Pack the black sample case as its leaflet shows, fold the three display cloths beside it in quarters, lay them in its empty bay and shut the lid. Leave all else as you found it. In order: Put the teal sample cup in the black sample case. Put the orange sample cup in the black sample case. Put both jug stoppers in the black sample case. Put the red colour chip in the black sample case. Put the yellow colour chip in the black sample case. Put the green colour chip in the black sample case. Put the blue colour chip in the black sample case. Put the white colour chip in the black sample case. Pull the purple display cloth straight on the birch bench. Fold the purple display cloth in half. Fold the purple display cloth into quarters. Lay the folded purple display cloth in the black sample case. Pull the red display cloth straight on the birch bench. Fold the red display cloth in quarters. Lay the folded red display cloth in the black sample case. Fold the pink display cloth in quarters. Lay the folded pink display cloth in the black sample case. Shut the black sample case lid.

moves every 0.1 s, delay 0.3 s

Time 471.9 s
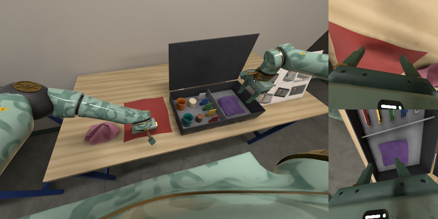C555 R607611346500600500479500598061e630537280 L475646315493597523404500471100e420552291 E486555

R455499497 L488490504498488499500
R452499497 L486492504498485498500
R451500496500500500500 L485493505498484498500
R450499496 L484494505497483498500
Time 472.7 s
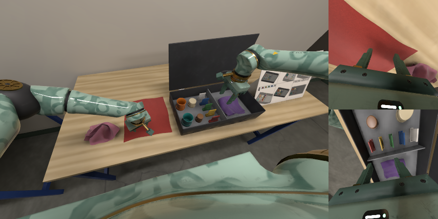C555 R576611344501600500479500598061e621535295 L467641318490598515419501441060e412549289 E486555

R450500496 L485494505498483498500
R451500496 L485494505497483498500
R453500497 L485494506497484498500
R454502498 L487495506498484498500
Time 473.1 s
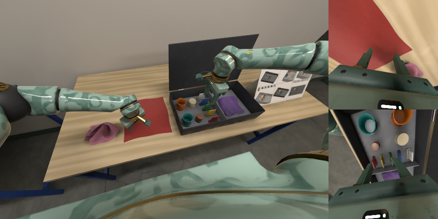C555 R554612343501600500479500598061e609534307 L460639321490599510436501423060e408550287 E486555

R457504499 L488497507499483498500
R460506500 L489498508499483498500
R463508502 L491499509499483498500
R466509502 L492500511500483498500
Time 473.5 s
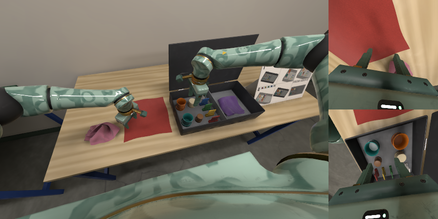C555 R534613342501600500479501598061e594535316 L454637324492600504458500409060e404550285 E486555

R468510503 L492502511500483498500
R470512504 L493502511500483498500
R471513504 L494502511500483497500
R472513504 L494503511500483497500
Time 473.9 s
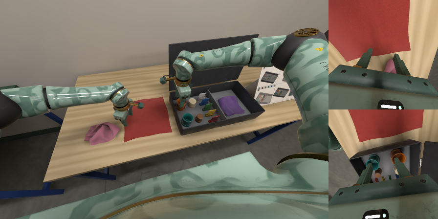C555 R518616343501600499479501598061e580539321 L450637328494600501482500402060e403552284 E486555

R475514504 L494504510500485498500
R478516503 L496504508500488499500
R483519502 L497506506500491499500
R488521503 L498507504501493499500
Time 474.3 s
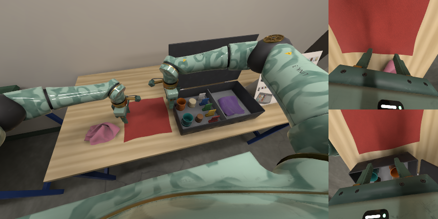C555 R505622345501600499479501598061e568544324 L448638333498600499508499400060e404555284 E486555

R493523502 L499508503
R497524502 L500509501500499500500
R499524502 L501510500
R500522502 L501509500
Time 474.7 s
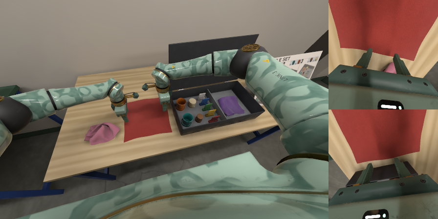C555 R499631347501600499479501598061e560550323 L446641335500600499521499402060e405557284 E486555

R499518501501500500500 L500507500
R499514500 L500505500
R500510500 L500503500
R501506500 L500502499
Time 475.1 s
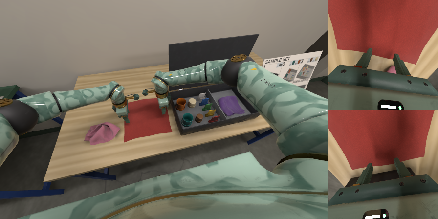C555 R498641347501600499479501598061e557556322 L446645336500600499521499402060e407560284 E486555

hold
hold
hold
R500501500 L501500500
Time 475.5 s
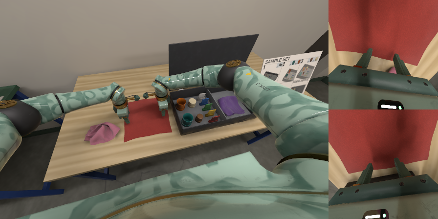C555 R498645348501600500479500598061e557558321 L446647336500600499521499402060e407560284 E486555

R500502500 L501501500
R500504500 L501503500
R500506500 L501505501501500500500
R500508500 L501507501
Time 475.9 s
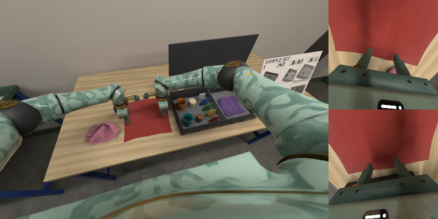C555 R498646348501600500479500598061e557558321 L447647336500600499521499402060e407561284 E486555

R500509500500500501500 L501507501
R500508500 L501506500e501508499
R500507500 L501505500501499500500
R500505500 L501504500
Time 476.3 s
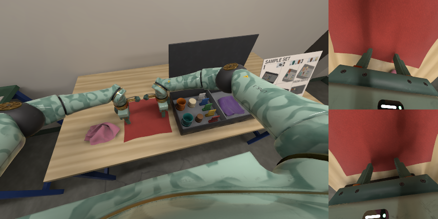C555 R498649348500600500479500598061e556561321 L447650336500600499521499402060e409563284 E486555

R500503500 L501502501
hold
hold
hold
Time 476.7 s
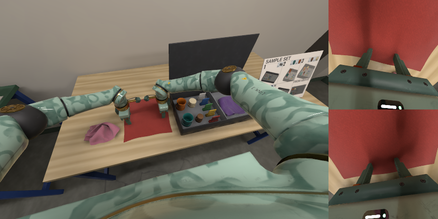C555 R498651348500600500479500598061e555562320 L447651337500600500522500402060e409564283 E486555

hold
R500500500501500500497 L500501499
R500502500 L500502499
R500503499 L500502499
L500503500
hold
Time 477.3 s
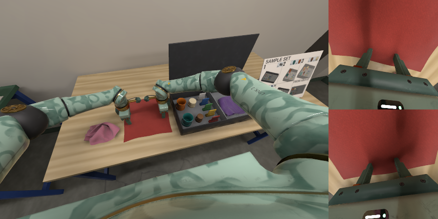C555 R498651348500600500479500598058e555562320 L447652336500600500522500402060e409564283 E486555

hold
R500503500500500500503
L500502500
hold
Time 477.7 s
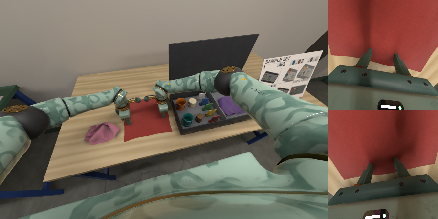C555 R498651348500600500479500598058e555562320 L447652337500600500522500402060e410565284 E486555

R500502499500499500497
hold
hold
hold
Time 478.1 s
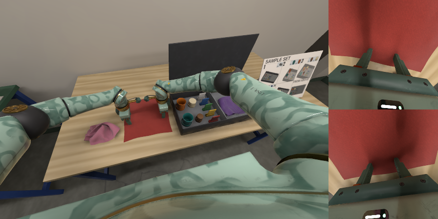C555 R498651348500600500479500598061e555562320 L447652337500600500522500402060e410565284 E486555

hold
R500502500500500500490 L500502500500500500490
R500503500500500500490 L500502500500500500490
R501503500500500500490 L500502500501501500490
R501503499500500500490 L500503499501501500490
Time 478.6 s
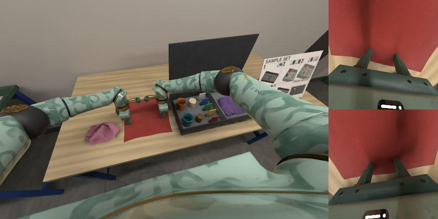C555 R498651348500600500479500598048e555562320 L447652337500600500522500402060e410565284 E486555

R500502499500500500490 L500503500500500500490
R500503500500500500490 L499503500500500500490
R500503500500500500490 L499502500500500500490
R500503500500500500490 L499502500500500501490
